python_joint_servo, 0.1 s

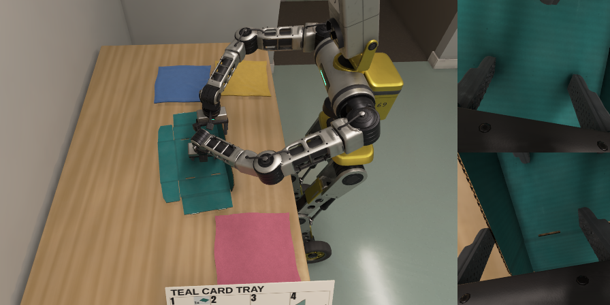R joints 82 17 -97 77 85 -80 -35, 485 -50 84, 0 0 -100, 99 12 0, 93. L joints 69 15 -90 60 90 -62 -49, 527 19 17, 1 -34 -94, -100 -1 0, 80. Torso joints 436. Base. Camera 484 865 1128, -4 -61 -79, -100 7 0
right.servo_j([1.430, 0.290, -1.696, 1.348, 1.479, -1.388, -0.613])
right.gripper.move(0.093)
left.servo_j([1.209, 0.259, -1.563, 1.040, 1.575, -1.078, -0.847])
left.gripper.move(0.080)
torso.move(0.436)
base.move(0.000, 0.000, 0.000)

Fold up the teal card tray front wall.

right.servo_j([1.413, 0.265, -1.718, 1.284, 1.432, -1.323, -0.625])
right.gripper.move(0.090)
left.servo_j([1.189, 0.247, -1.573, 1.021, 1.566, -1.062, -0.858])
left.gripper.move(0.081)
torso.move(0.434)
